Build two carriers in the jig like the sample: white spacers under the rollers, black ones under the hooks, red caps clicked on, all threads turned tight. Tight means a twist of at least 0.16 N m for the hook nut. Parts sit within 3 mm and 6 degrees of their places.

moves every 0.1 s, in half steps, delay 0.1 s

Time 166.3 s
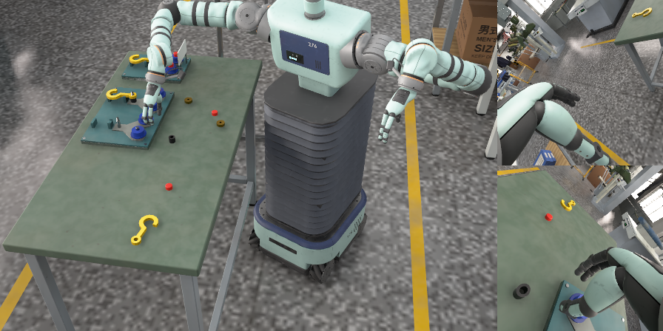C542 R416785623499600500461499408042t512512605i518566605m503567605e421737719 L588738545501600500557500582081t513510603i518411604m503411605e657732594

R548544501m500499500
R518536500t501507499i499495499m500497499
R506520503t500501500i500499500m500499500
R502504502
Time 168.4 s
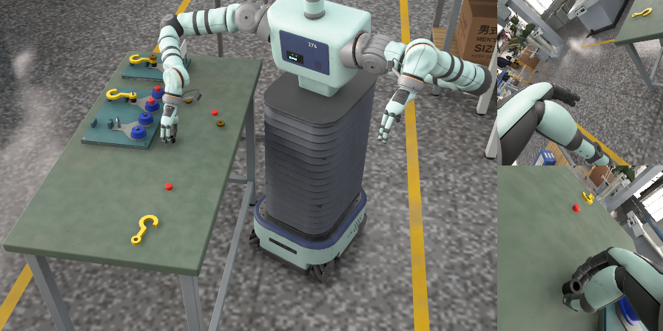C542 R425806623500600500462500408021t513522605i518556606m503556605e422750717 L588738545501600500557500582081t513510603i518411604m503411605e657732594

Rt500504500i500494500m500494500
Rt500499500i500499500m500494500
Rt500502499i499498499m500499499
Rt501508498i499495498m500500499
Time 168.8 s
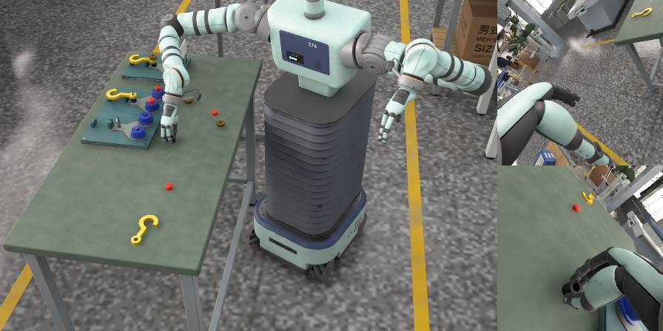C542 R425806623500600500462500408017t512522605i518553606m503551606e422750717 L588738545501600500557500582081t513510603i518411604m503411605e657732594

Rt501512497i499493498m500499499
R500494502
R500476502i500493498m500497499
R497452504
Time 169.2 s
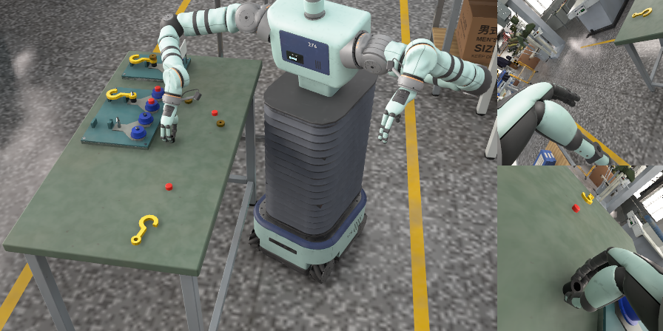C542 R425805623500600500461500408015t512524604i518552606m503552605e422750717 L588738545501600500557500582081t513510603i518411604m503411605e657732594

R485422508
R464402511
R428418522i499492498
R397448532t501510498
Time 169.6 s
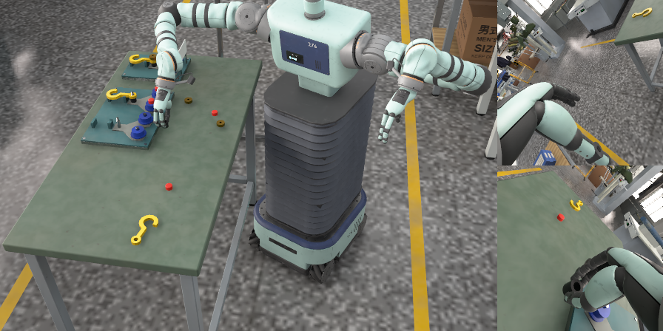C542 R419788625500600500462500408015t512524604i518552606m503552605e421740720 L588738545501600500557500582081t513510603i518411604m503411605e657732594

R378476538t501511497
R372494539t501512497i499491497m501496498
R380506538
R392510534
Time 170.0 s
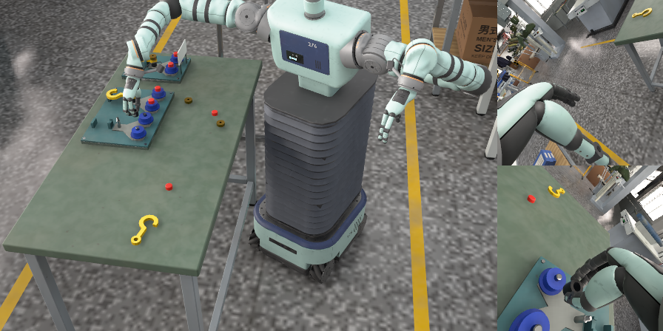C542 R392784632501600500462500408015t512524605i518552606m503551605e422733724 L588738545501600500557500582081t513510603i518411604m503411605e657732594

R424516524
R457522516
R483514508
hold
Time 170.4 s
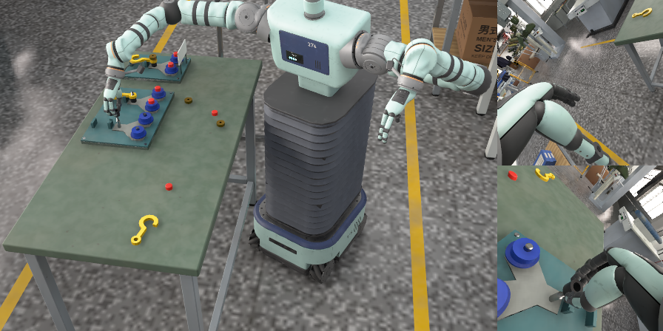C542 R378788637501600500462500408015t512524605i517551606m504551605e422738722 L588738545501600500557500582081t513510603i518411604m503411605e657732594

R502498502
hold
R502498502
R504500503497500495500
R503504505493500491500
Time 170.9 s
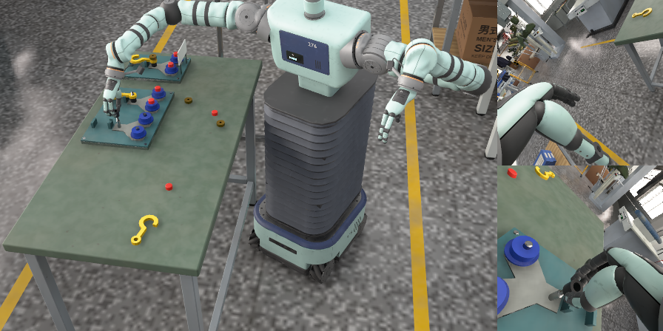C542 R378788637500600500462500408015t512524605i517551606m504551605e422738722 L588738545501600500557500582081t513510603i518411604m503411605e657732594

R504508503495500493500
R502516502
R502528502
R502536502
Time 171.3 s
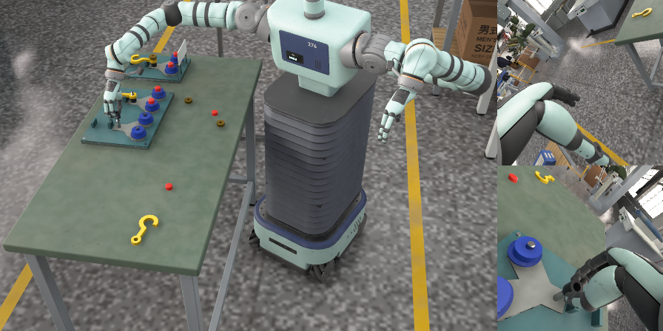C542 R378791637505600497462499408015t512524605i517551606m504551605e422740723 L588738545501600500557500582081t513510603i518411604m503411605e657732594

R502538500
R502534502t501509498i500494498m500498499
R502520502t500503500i500498500m500499500
R502506502t500499500i500501500m500501500
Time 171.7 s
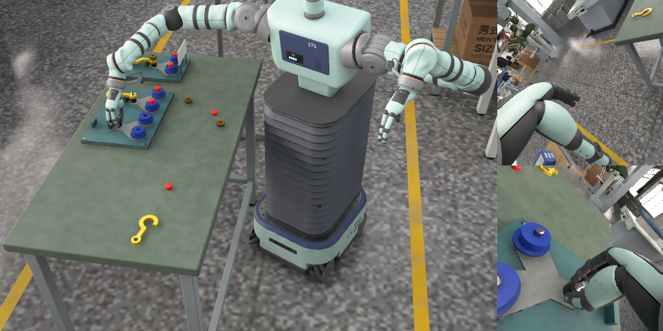C542 R378799637505600497462499408015t512524605i518551606m504552605e422745722 L588738545501600500557500582081t513510603i518411604m503411605e657732594

Rt500499500i500501500m500501500
Rt500498500i500502500m500502500
Rt500498500i500502500m500502500
Rt500495500i499507500m500506500
Rt501495500i500508500m500507500
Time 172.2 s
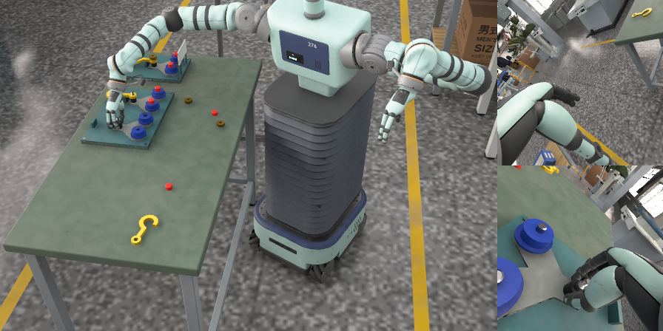C542 R378801637505600497462499408020t512522605i518554606m504554605e422745722 L588738545501600500557500582081t513510603i518411604m503411605e657732594

Ri500505499
Rt501499500
hold
R502486500
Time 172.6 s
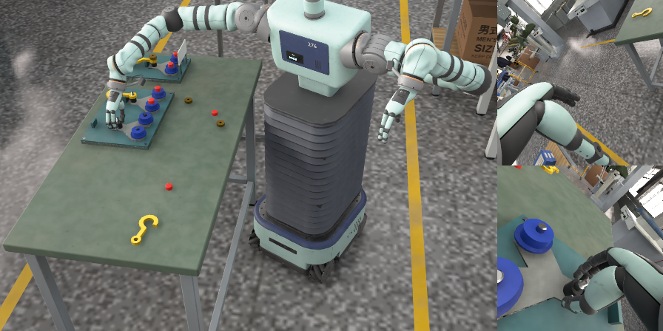C542 R378801637505600497462499408031t513517605i518561605m504561605e422745722 L588738545501600500557500582081t513510603i518411604m503411605e657732594

R502466500
R507442493
R519422476
R537428451t500499500i500502500m500502500
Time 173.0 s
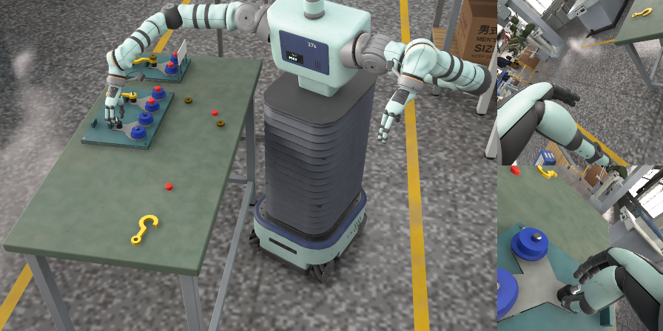C542 R379794636505600497462499408031t513517605i518561605m504561605e422742722 L588738545501600500557500582081t513510603i518411604m503411605e657732594

R559454421
R572478401i500501500m500501500
R575492395502500502500
R577496396
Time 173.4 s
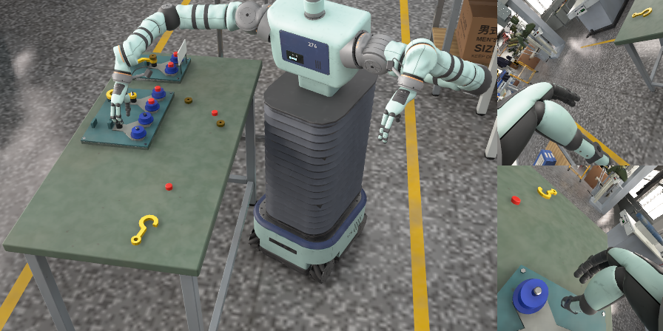C542 R390784620505600497461499408033t513517605i518563605m504563605e420741713 L588738545501600500557500582081t513510603i518411604m503411605e657732594

R577496397500500502500
R577496397499500504500
R577496397
R575498397502500502500
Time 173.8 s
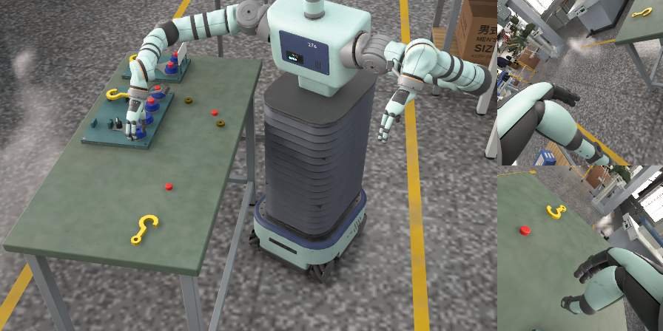C542 R407784597502600499461500408033t513517605i518563605m504563605e420746693 L588738545501600500557499582081t513510603i518411604m503411605e657732594

R575502397
R572514403500500502500
R562530416
R545540440500500502500
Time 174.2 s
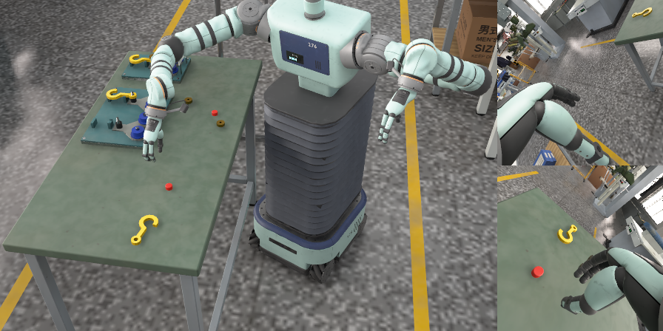C542 R423785574501600500461501408033t513517605i518563605m504563605e427748669 L588738545501600500557499582081t513510603i518411604m503411605e657732594

R524540469
R509530491
hold
hold
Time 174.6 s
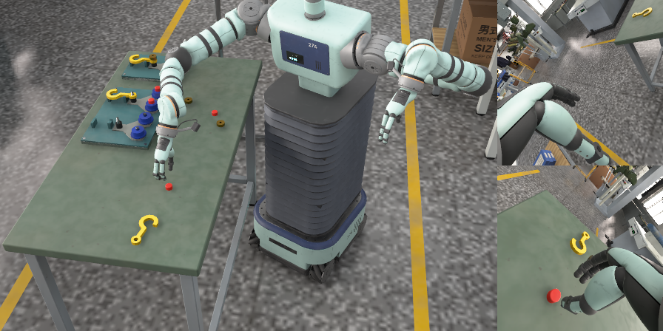C542 R430794564500600501461501408033t513517605i518563605m504563605e433752660 L588738545501600500557500582081t513510603i518411604m503411605e657732594

hold
hold
R497514504
R497530504
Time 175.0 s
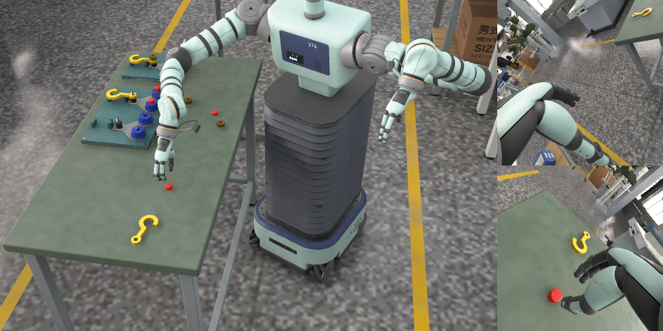C542 R429794564500600500461500408033t513517605i518563605m504563605e433753660 L588738545501600500557500582081t513510603i518411604m503411605e657732594

R497538506
R499540504t500504500i500498500m500497500
R499536504t500507500i500495500m500495500
R499528504m500495500
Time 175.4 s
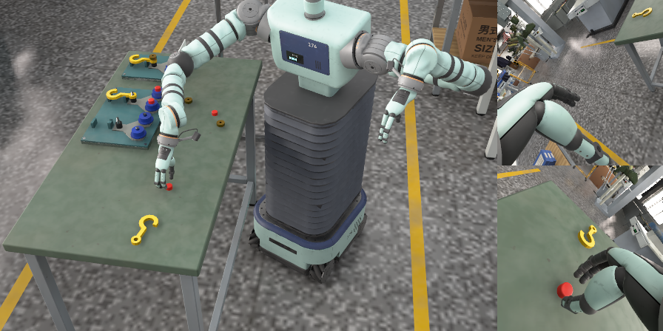C542 R429804565501600500461501408030t513519605i518561605m504561605e434757661 L588738545501600500557500582081t513510603i518411604m503411605e657732594

R500514502t500506500i500495500m500495500
Rt500505500i500495500m500495500
Rt500505500i500495500m500495500
Rt500500499i500501500m500494500
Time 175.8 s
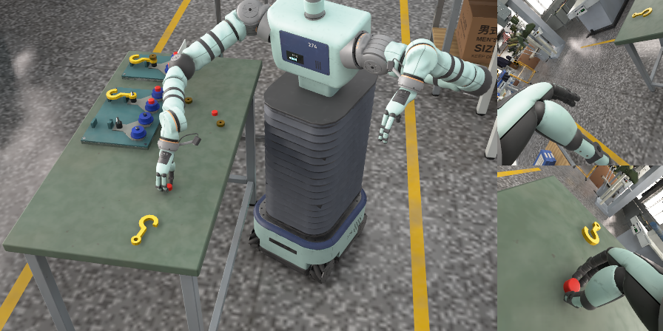C542 R429807565500600500461500408018t513525605i518556606m504555605e435759661 L588738545501600500557500582081t513510603i518411604m503411605e657732594

Rt500500499i500501500m500494500
R499498504t500503499i500498499m500499499
Rt501509498i500495499m500500499
Rt501512498i500493499m500499499
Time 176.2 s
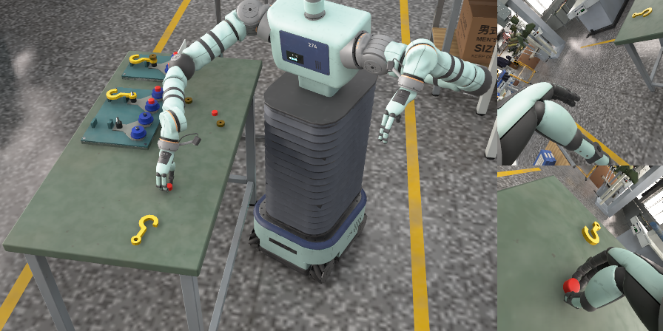C542 R429807565500600500461500408017t513524605i518556605m504551605e435759661 L588738545501600500557500582081t513510603i518411604m503411605e657732594

R502492502t501510498i500494499m500498499
R502478502m500497499
R499456504i499492498e490476499
R494428511e483462506
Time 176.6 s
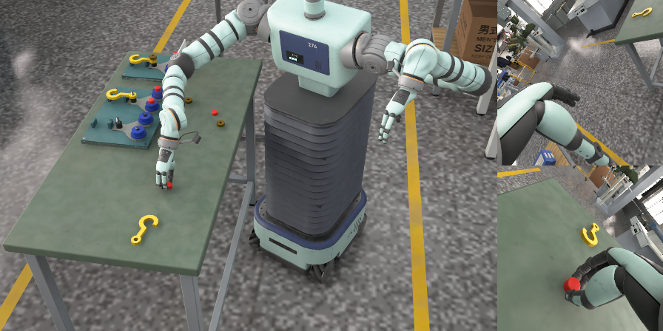C542 R429804565500600500461500408014t513527605i518556606m503551605e435758661 L588738545501600500557500582081t513510603i518411604m503411605e657732594

R489408523
R473414551t501510497
R456436583t501511497i500491498
R446462602i500490497
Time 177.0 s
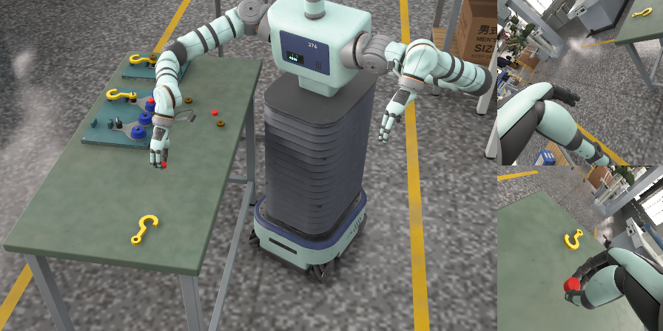C542 R425787572500600500461500408014t512527605i518556606m503551605e429750666 L588738544501600500557500582081t513510603i518411604m503411605e657732594

R441484609
R440496611
R440498611
R440500611
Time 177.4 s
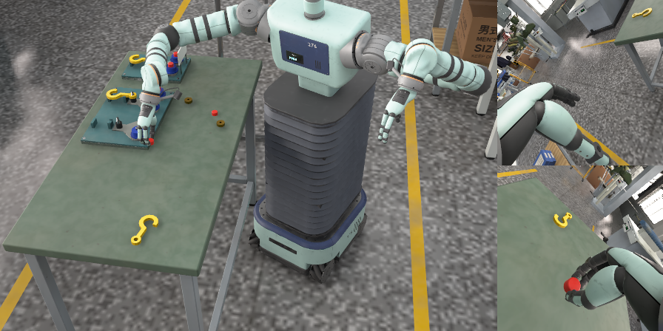C542 R412783596500600500461500408014t512527605i518555605m503551605e421746689 L588738545501600500557500582081t513510603i518411604m503411605e657732594

R441504609
R446512602
R454518588
R469524560t503512496
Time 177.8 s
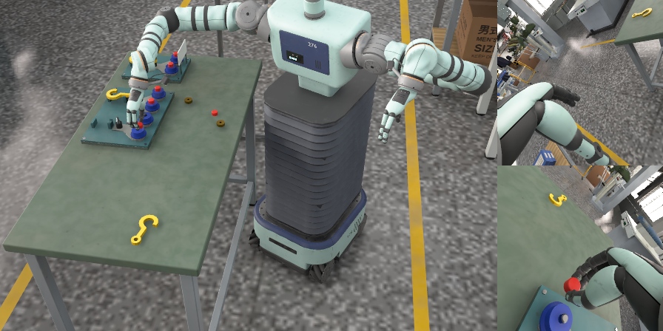C542 R400786618500600500461500408014t512527605i518555605m503551605e420741711 L588738545501600500557500582081t513510603i518411604m503411605e657732594

R484526530
R494516511
hold
hold
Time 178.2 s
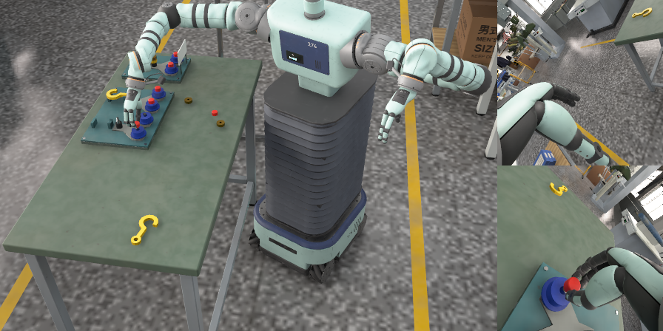C542 R397790624501600500461500408014t512527604i518556606m503551605e421740718 L588738545501600500557499582081t513510603i518411604m503411605e657732594

hold
R499500504501500490500
R497504504503500480500
R498508502502500486500
R500512500
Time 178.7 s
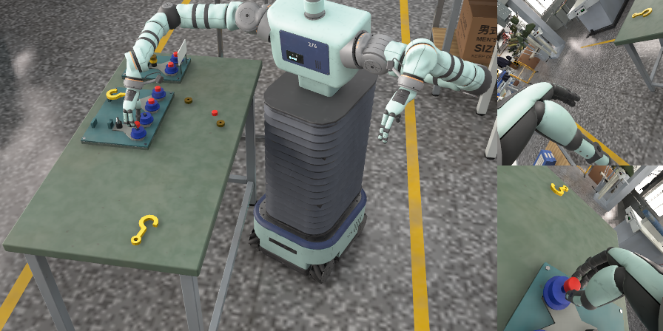C542 R397791625508600501461504408014t512527604i518556606m503551605e421740717 L588738545501600500557500582081t513510603i518411604m503411605e657732594

R502512502
R502510502t502508498i499493498
R502506502t501503500i500498500m500499500
R502502502t500499500i500501500m500501500
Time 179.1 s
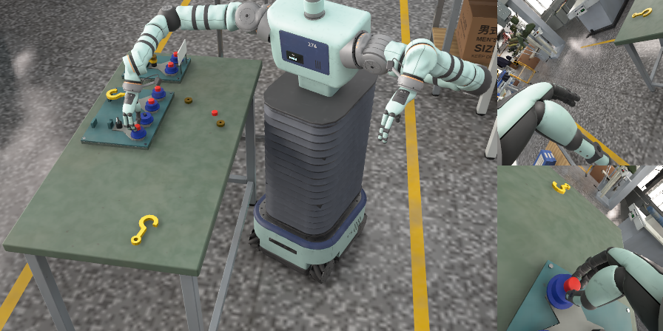C542 R396794625510600501462505408014t512527604i518556606m503551605e421742716 L588738545501600500557500582081t513510603i518411604m503411605e657732594

Rt500499500m500502500
Rt500498500i500502500m500503500
Rt500498500i500502500m500503500
Rt500494500i500506500m500508501
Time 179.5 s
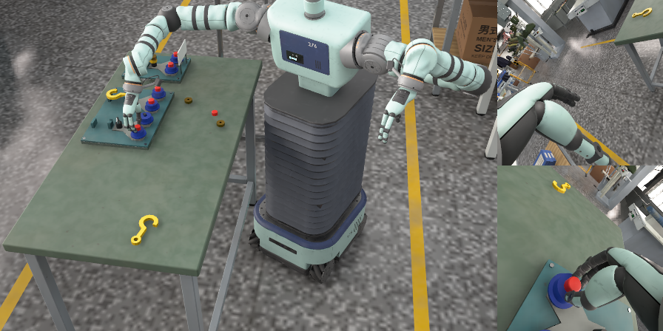C542 R397794625510600501461505408017t512525605i518558606m503552605e421742716 L588738545501600500557500582081t513510603i518411604m503411605e657732594

Rt500493500i500508500m500511501
Ri499507499m500510500
Rt501497500i499501500m500508500
Ri500497500m500505500
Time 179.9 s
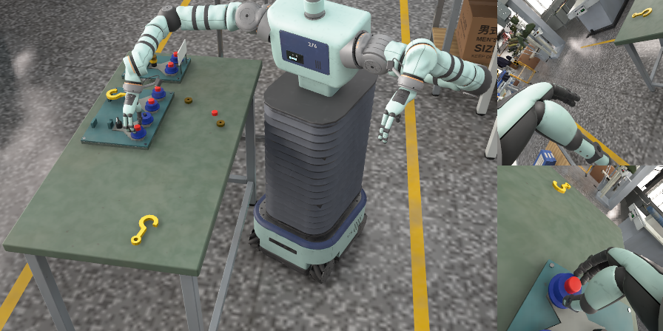C542 R397794625509600501462505408032t512519605i518565605m503561605e421742716 L588738545501600500557500582081t513510603i518411604m503411605e657732594

Ri500496500m500500501
Rt500507500i500496500m500496500
R500494502t500506500i500495500m500495500
Rt500506500i500495500m500494500
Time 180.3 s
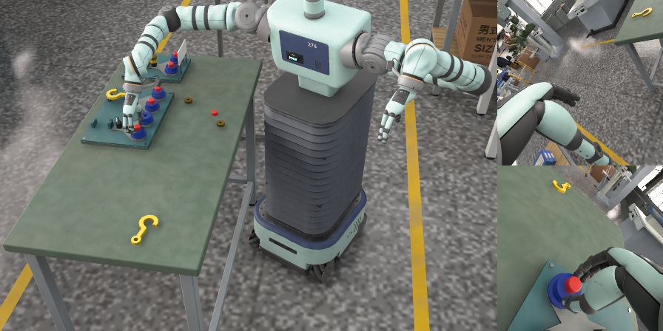C542 R397795625510600501462505408031t513519605i518561605m503564606e421742716 L588738545501600500557500582081t513510603i518411604m503411605e657732594

Rt500505500i500500499m500495500
R502496502t500505500i500502500m500499500
Rt500505499
Rt500503499i500498500m500498499
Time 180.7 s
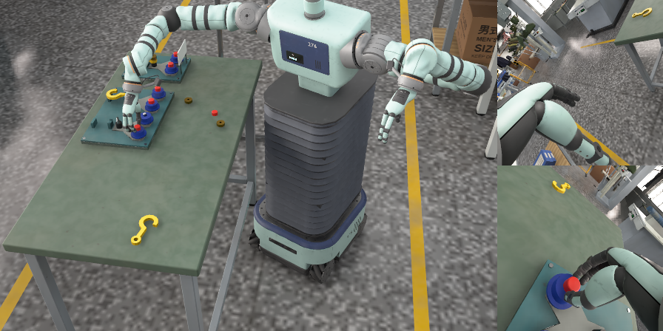C542 R396794625510600501462505408021t513525605i518559605m503559606e421742716 L588738545501600500557500582081t513510603i518411604m503411605e657732594

Rt501506498i500494499m500497499
Rt501509497i500492499m500496499
Rt501507498i500494499
Rt501508498m500498500
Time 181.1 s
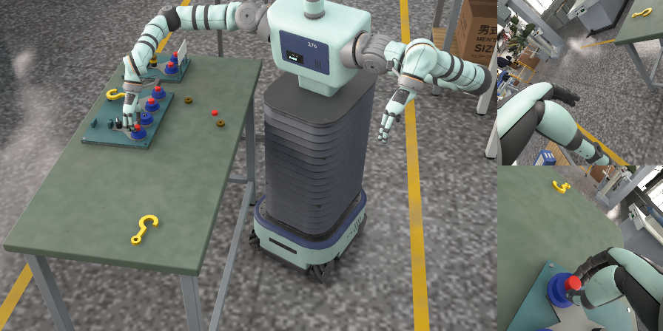C542 R396794625510600501462505408016t513528604i518558605m503557605e421742716 L588738545501600500557500582081t513510603i518411604m503411605e657732594

Ri499494499m500498500
Rt502509498
R502492500t502509497i499493498m500498499
R502484500497500506500t502510497i500492498
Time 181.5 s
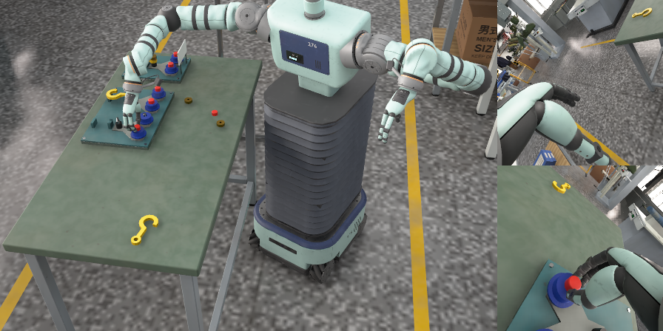C542 R397794625510600501462505408014t512529604i518557606m503554604e421742716 L588738545501600500557500582081t513510603i518411604m503411605e657732594

R502478500496498512500
R504476503498500514500m500499500
R504478503498500512500
hold
